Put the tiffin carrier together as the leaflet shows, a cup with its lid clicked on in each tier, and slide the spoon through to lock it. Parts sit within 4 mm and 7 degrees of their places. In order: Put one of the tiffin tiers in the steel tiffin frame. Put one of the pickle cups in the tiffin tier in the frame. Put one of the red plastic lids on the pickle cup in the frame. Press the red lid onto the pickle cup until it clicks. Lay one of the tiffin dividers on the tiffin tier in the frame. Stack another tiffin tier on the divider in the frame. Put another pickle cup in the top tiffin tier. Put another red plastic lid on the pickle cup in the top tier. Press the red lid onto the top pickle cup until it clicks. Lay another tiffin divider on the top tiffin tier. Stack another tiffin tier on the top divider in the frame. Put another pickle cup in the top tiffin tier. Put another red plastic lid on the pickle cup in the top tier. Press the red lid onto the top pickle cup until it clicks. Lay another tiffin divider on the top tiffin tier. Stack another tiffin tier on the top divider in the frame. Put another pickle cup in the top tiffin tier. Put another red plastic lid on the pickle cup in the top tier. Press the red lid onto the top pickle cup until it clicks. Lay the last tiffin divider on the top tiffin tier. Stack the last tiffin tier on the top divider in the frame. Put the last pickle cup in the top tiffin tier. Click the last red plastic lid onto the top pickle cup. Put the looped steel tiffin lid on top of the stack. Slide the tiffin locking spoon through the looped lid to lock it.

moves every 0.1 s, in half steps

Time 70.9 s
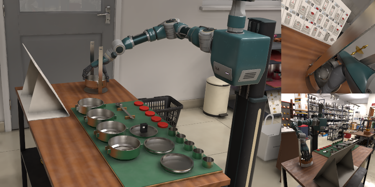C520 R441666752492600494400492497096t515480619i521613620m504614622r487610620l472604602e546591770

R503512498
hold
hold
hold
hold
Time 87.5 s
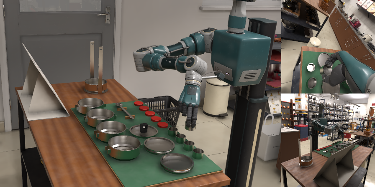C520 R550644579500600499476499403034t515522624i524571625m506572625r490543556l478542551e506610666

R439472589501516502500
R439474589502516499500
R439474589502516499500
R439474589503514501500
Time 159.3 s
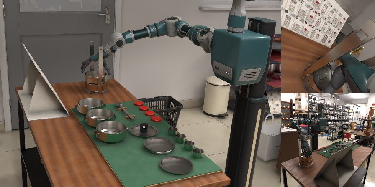C520 R441655752494600500400494497096t515473614i521621615m504622616r487622612l472618592e547588770

R502472499
R502482499
hold
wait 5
Rt500501500i501499501m500499500
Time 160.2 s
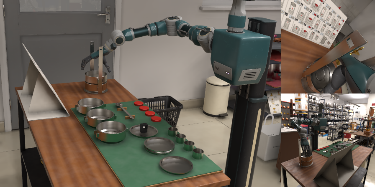C520 R441652752494600500400494496096t515472614i521621615m504622616r487622612l472618592e548587771

Rt500504503i501496504m500497502r500491504l500499501
Rt501508506i502491507m501493505r500459505l501478513
Rt499512507i502485508m502489507r502426480l505442510
Rt501511506i502489506m502488507r503434454l507427481
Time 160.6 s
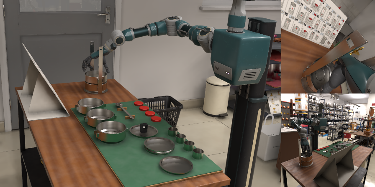C520 R441652752494600500400494496096t515483621i523609623m506612622r487557604l474573606e548587771

Rr504466453l505449456
Rt500503501l503482463
Rl500499483
Rr500500498l501500498
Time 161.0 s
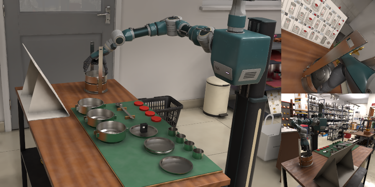C520 R441652752494600500400494496096t515487623i524606624m506607625r490540567l479539562e548587771

Rl501500497
Rl501500498
hold
Rr500500499l500500499
hold
R503496498
R503480498
R502458499
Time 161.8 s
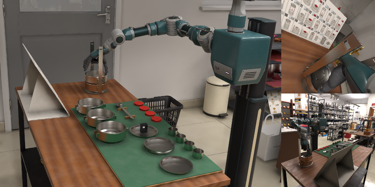C520 R441649752494600500400494496096t515487623i524606624m506607625r490540566l479539560e548587771

R502428499
R502402499
R503388498
R503384498
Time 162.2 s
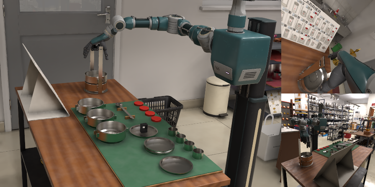C520 R441629752494600500400494496096t515487623i524606624m506607625r490540566l479539560e549585771

R502386496
R503388494t500505501i500496501m500499500
R514408476500498500500t500513502i500490501m500493500
R525432451500496500500t500517501i500485501m500488500
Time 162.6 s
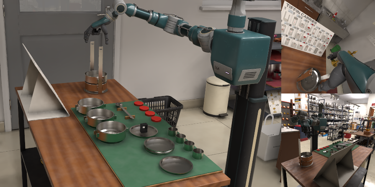C520 R443608749494600500400494495088t515496624i524598625m506602625r490540566l479539560e547586770

R537462425502492499500t500514501i500488500m500488500
R545484407502488499500t500512500i500488500m500488500
R549498397500486500500t500507500i500495500m500488500
R551500394499486498500t500505500i500495500m500490500
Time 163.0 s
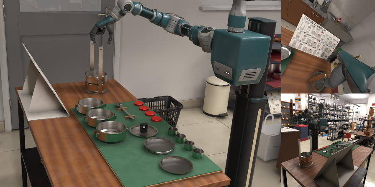C520 R452605729494600500401494487059t515511624i524585625m506586625r490540566l479539560e547586770

R552502395499488498500i500496500m500495500
R552504395499488498500t500504500i500498500m500499500
R552510395499486498500t500499500m500499500
R553516397499486498500t500503500i500497500m500497500
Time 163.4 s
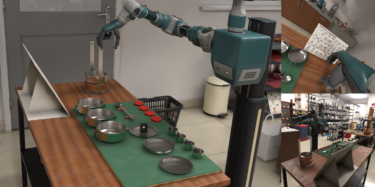C520 R463607707495600500403495477054t515513625i524582625m506582625r490540566l479539560e545587769

R554522399499488498500t500499500i500499500m500499500
R555526400500488500500
R555528400500488500500e465518479
R555528400499486498500e459518473
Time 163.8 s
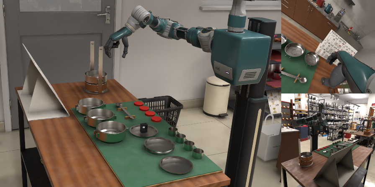C520 R474613686495600500405495469053t515513625i524581625m506581625r490540566l479539560e538591765

R556528402499486498500
R557528404499488498500
R559530403499488498500
R561530402500488500500
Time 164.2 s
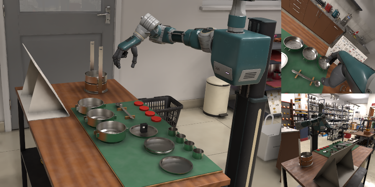C520 R486619666496600499408496460054t515513625i524581625m506582625r490540566l479539560e526597756

R562528404500488500500
R563528405501488497500
R564528407501488497500e446530420
R566528406500486500500e452528417
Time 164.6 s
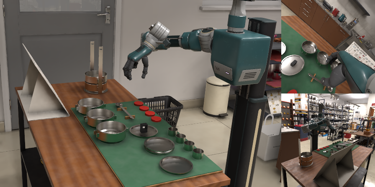C520 R499625646497600500412497452054t515513625i524581625m506582625r490540566l479539560e514605739

R567528408500486500500
R568528410499488498500
R568528410499488498500
R569530411500488500500
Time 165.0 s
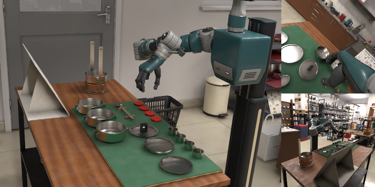C520 R513632627498600499417498444054t515513625i524581625m506582625r490540566l479539560e505611717

R570530410500488500500e483516392
R571528412500488500500e484494398
R571526412500488500500e490494399
R572528414499488498500e504510396
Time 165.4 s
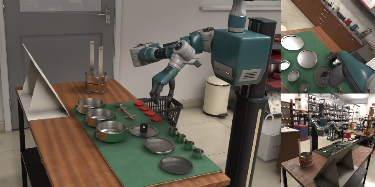C520 R528638609498600500422498437054t515513625i524581625m506582625r490540566l479539560e502613693

R572530414499488498500e514520397
R572528414499488498500e519512401
R575528414500488500500e517488402
R575528414500488500500e522486406
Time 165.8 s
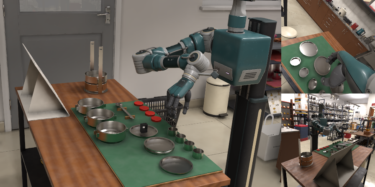C520 R543644591499600500428499431054t515513625i524581625m506582625r490540566l479539560e506614671

R573530415500488500500e532504412
R573530415499488498500e546522415
R566538427499488498500e548536432
R553548441499490498500e540534453
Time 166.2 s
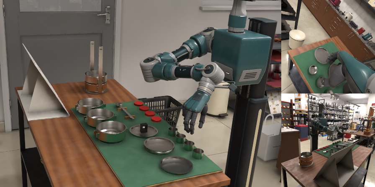C520 R557652574500600500434500425054t515512625i524581625m506582625r490540566l479539560e515617653

R536556463
R520556479498498501500
R509544492
R503524498
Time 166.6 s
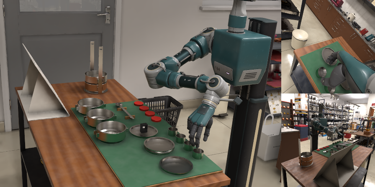C520 R561662570499600500435500424054t515512625i524581625m506582625r490540566l479539560e520622649

R501510502
hold
hold
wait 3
R501500502
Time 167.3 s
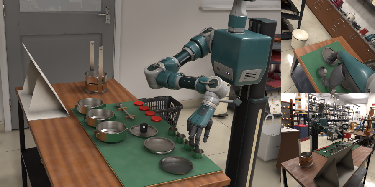C520 R561663570500600500435499424054t515512625i524581625m506582625r490540566l479539560e520623649

R499502503
hold
hold
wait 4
R503512501
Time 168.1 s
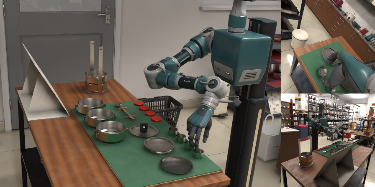C520 R561663570500600500435499424054t515512625i524581625m506582625r490540566l479539560e520623650

R503524501
R503530501
R502530499e506524510
R500528500e510530513
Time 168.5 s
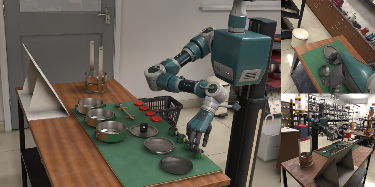C520 R561669570500600500435499424054t515512625i524581625m506582625r490540566l479539560e521627651

R501522502e510528513
R503512501e507516508
hold
hold
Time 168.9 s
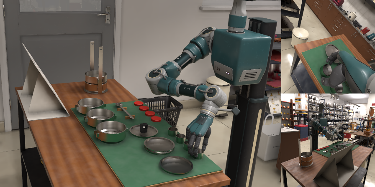C520 R561672570500600500435499424054t515512625i524581625m506582625r490540566l479539560e523631652

Rt500502500i500497500m500497500
Rt500508500i500492500m500491500
Rt500501500i500499500m500498500
Rt500506499i500497499m500498499r500501499l500500499
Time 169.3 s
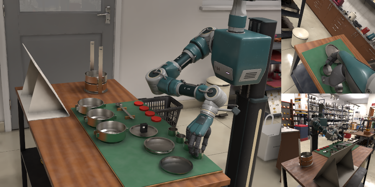C520 R561672570500600500435499424045t515516625i524577625m506577625r490540566l479539560e523631652

Rt500501500i500497500m500497500r500501500l500501500
Rt500504500i500495500m500495500
R501500502t500504500i500496500m500496500r500500501
Ri500496500m500496500
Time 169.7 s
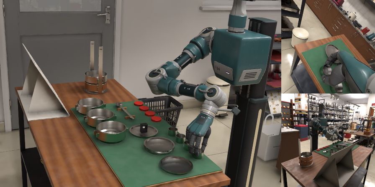C520 R561672570500600500435499424037t515520624i524572625m506573625r490540566l479540560e523631653

Rt500504499i500499500m500498499l500499499
Rt501511498i499496499m500495498r500500497l500500498
Rt501517496i499493498m500492497l501500497
Rt501513497i499495499m500493498r500500497
Rt500510499i500497500m500494499r500500497l501501498
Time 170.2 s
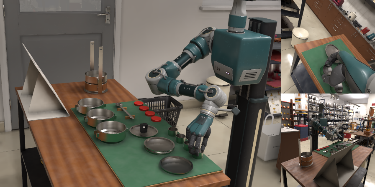C520 R561672570500600500435499424035t515522624i524571625m506573625r490540563l479540557e523631653

Rl500500498
Rr500500497l500500498
Rt500510498i499496499r500500497l500500498
hold
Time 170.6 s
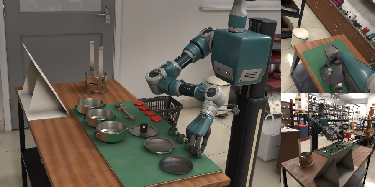C520 R561672570500600500435499424035t515521624i524571625m506573625r491540560l479540554e523631653

R502496499r500501497l500501498
R502476499
R501452502
R493424509r499501499l500501498
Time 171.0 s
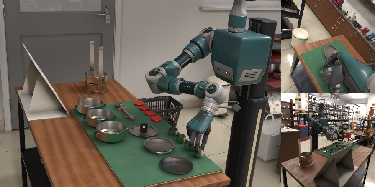C520 R561667570500600499435499424035t515521624i523571625m506573625r491541557l479541552e522629652

R482408517e468442498
R460414535500504500500t501511498r499501499e451428519
R440434551502506499500t501513497i500495499m500493498r500501499e448444546
R426452567502508499500t501514497i500494499m500492498e449470576
